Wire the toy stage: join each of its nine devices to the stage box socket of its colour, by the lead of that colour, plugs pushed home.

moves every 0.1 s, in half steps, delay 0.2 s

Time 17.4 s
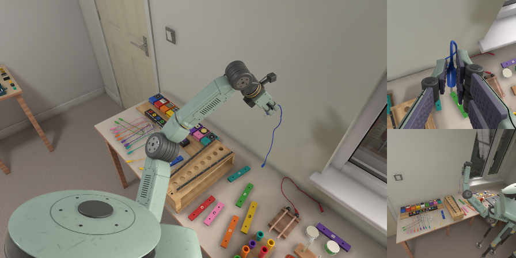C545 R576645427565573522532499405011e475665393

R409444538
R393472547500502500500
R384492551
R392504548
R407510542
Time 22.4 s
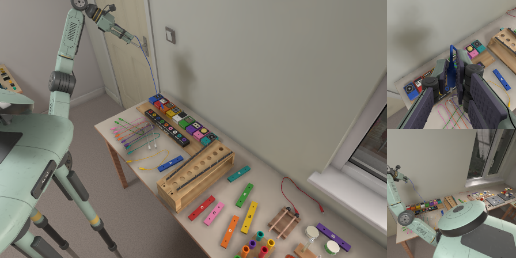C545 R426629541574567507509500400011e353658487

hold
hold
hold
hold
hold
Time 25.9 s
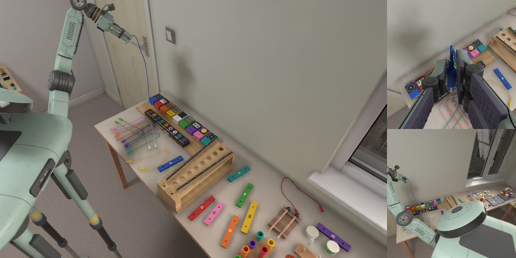C545 R424628542574567507509500400011e352658488

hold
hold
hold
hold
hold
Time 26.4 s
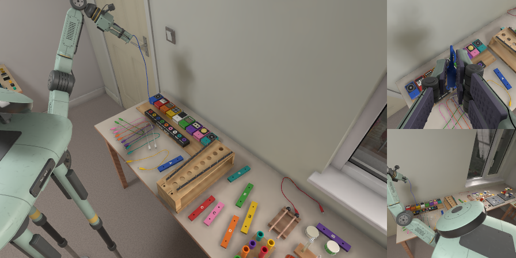C545 R424628542574567507509500400011e352658488

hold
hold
R481500508
R458500517
R434502528
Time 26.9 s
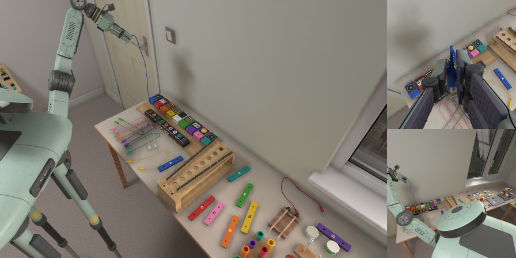C545 R424628542574567507509500400011e352658488

R418506537
R401514544
R392524548
R388540550
R399554545
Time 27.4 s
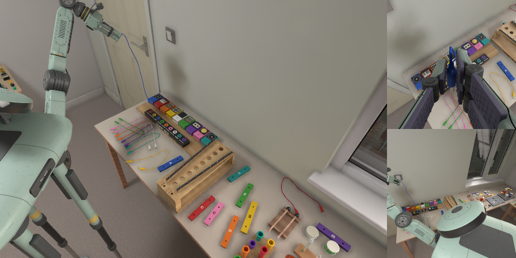C545 R407630550574567507509500400011e347656487

R421568537
R447572523
R464580516
R480598510
R495618503
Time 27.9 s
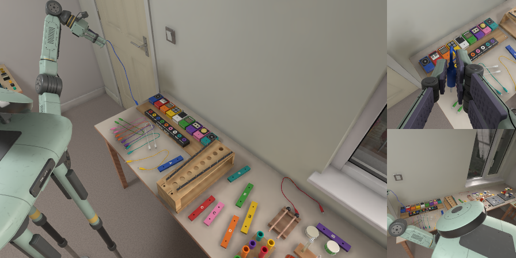C545 R384644560574567507509500400011e333665491

R509630499e425618509
R522628496497498500500e444612501
R535626494498490501500
R548620495500480500500
R563612495500470500500
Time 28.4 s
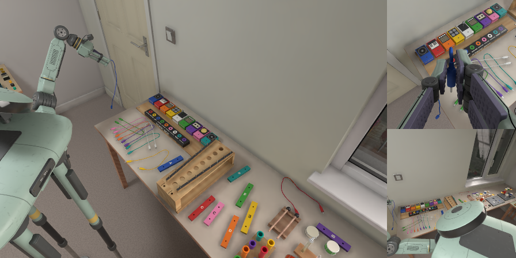C545 R383674561574567508510500401011e314694495

R573604492500464500500
R582594491500462500500
R591588489500462500500e507548500
R599580488500464500500e523538508
R604574487500468500500
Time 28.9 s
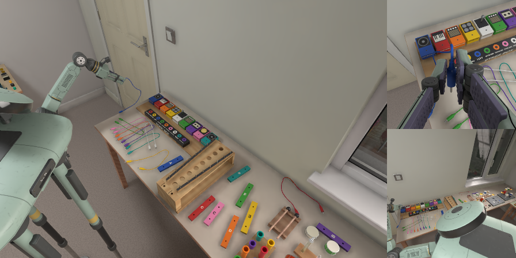C545 R400703560569567527536500407011e307716492

R609572484500472500500
R607566485500478500500
R609570484500482500500
R603574485500484500500
R588582486
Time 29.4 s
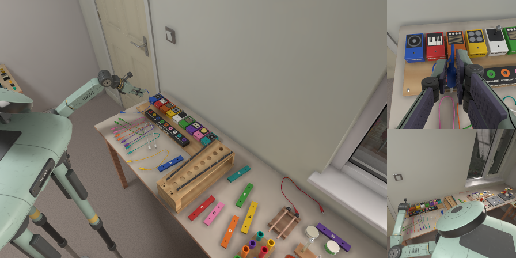C545 R427723556559567544560500420011e317723496

R573590489502496499500
R549594492
R525588497
R510570500
R501548502
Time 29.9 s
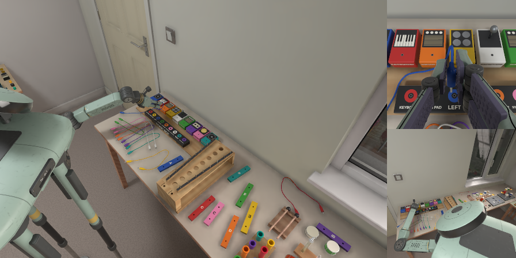C545 R448744552556567549566500425011e331731499

R500526500
hold
hold
hold
R498510501
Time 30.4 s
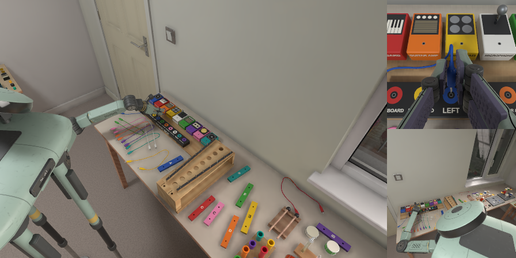C545 R450756552556566549566500425011e331738497

R497520500
R497522500498498501500
R497516500
R496510498
R494506495
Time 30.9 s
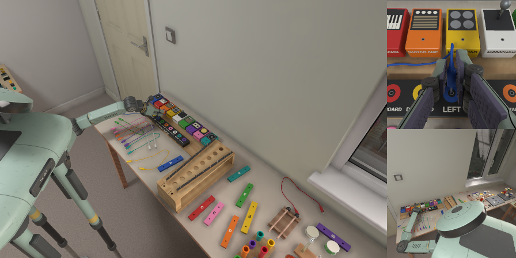C545 R449759552556567549566500425011e331739497

R490500493
R483498487498500504500
R480498485494500509500
R480502485493500510500
R483506487491500511500
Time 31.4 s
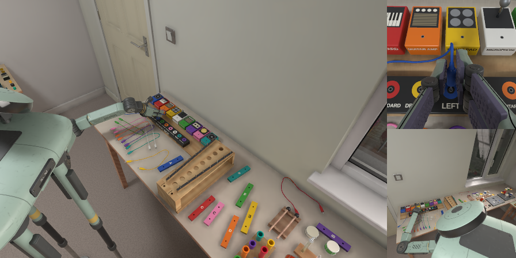C545 R448758551556566550566500425012e330740496

R489508491491500509500
R495512496
R497516500
R498516501500500503500
hold
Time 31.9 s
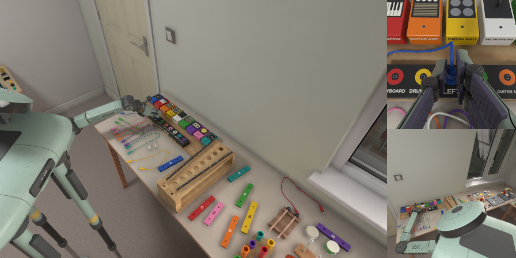C545 R445758548553571546566500425011e329737497

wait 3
R498510501
R498518501
R498524501
R498530501
R498534501
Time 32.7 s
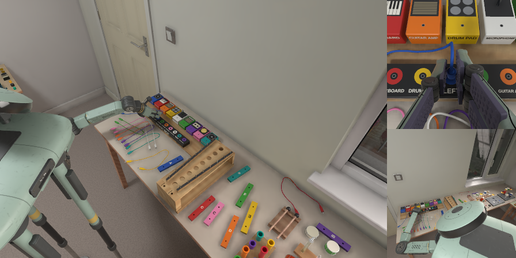C545 R445759548553571547566500425011e329738497

R500534503
hold
hold
R500532503
R498536501
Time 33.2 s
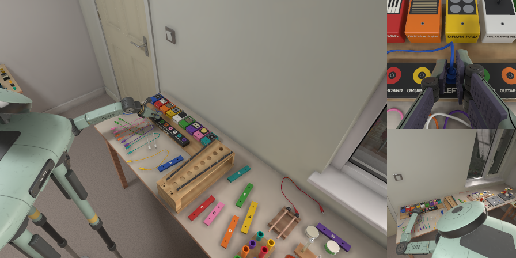C545 R445760548553570547566500425011e328739496

hold
hold
hold
R498524501
R498514501
R498508501
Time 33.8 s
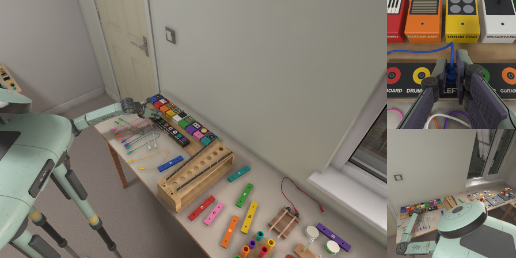C545 R445760548554570547566500425011e328740496

R498502501496500505511
hold
R498500501
R500498500500500500500
hold
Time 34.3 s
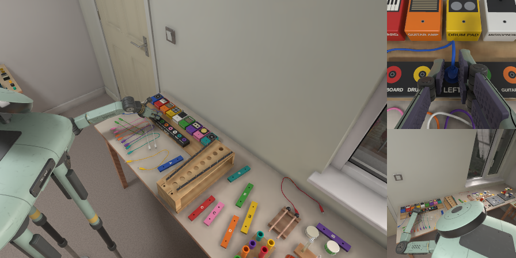C545 R445760548552572546566500425021e329738497

hold
hold
R491482494
R481460487
R466434487496510505500
R452422495489522513500
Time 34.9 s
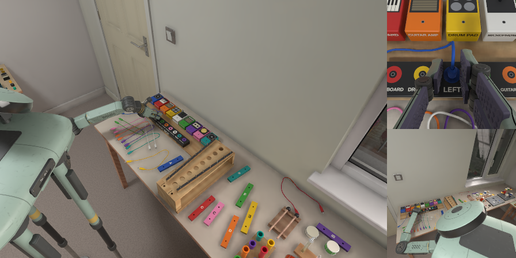C545 R445759548552572546566500425022e328737497

R431418513485536523500e478426511
R412424528482546530500e488422511
R395446543482552533500e493430507
R383474549486556535500
R378502553490556537500
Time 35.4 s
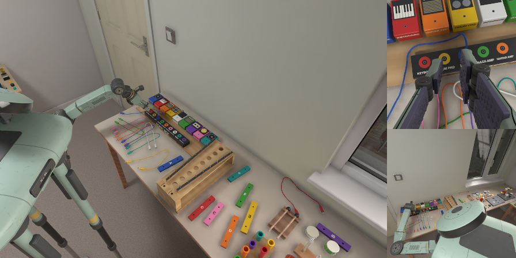C545 R429740549549583527547501412022e322722499

R375520555492556540500
R381540553496554540500
R387556552501554539500
R405570543504548536500
R422574536507544534500
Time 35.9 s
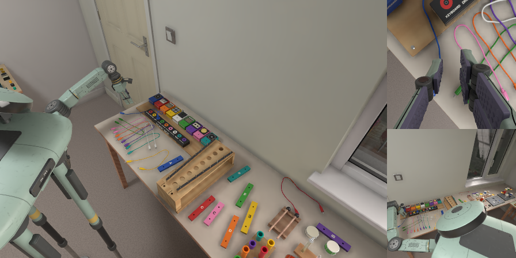C545 R399741563525597500499500400022e324709500

R447566526507532524500
R463552517504520517500
R481528508503508508500
hold
hold
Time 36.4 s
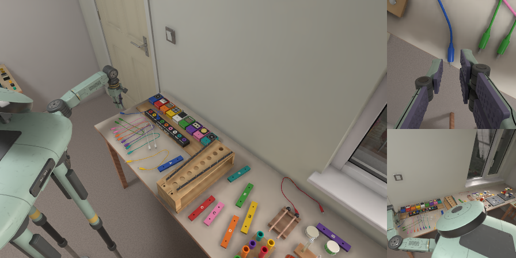C545 R381757571501600499466500406022e325710500

hold
R509514499500502500500
R517528496
R518540494
R514544495500502500500
